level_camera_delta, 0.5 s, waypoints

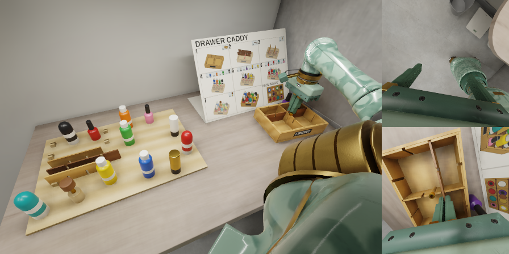R 383 403 546, -1 100 0, -26 0 96, 3. L -398 288 -173, -1 100 0, 75 1 66, 110. Base. Head -52 42. Camera 1284, 0 67 74, 100 0 0

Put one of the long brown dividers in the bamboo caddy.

R500489500500500500517 L500500501 B500500500
